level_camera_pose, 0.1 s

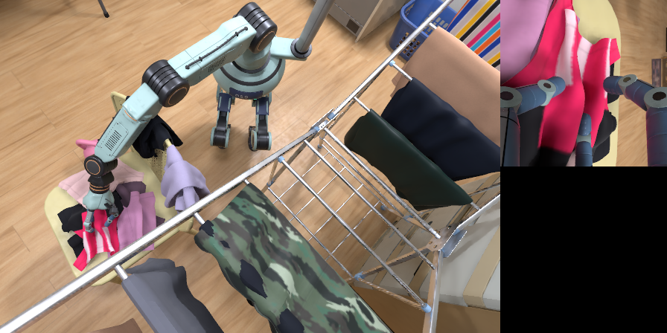R -453 1039 132, -21 70 -68, -91 -39 -11, 47, tips 0 -31 147, 27 16 146, -28 16 146. Camera 1552, 10 94 34, 99 -10 0
R387760283479570432409461489047t500500500i500500500m500500500

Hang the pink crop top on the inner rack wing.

R387760283479570432409461489038t500505500i496497500m504497500
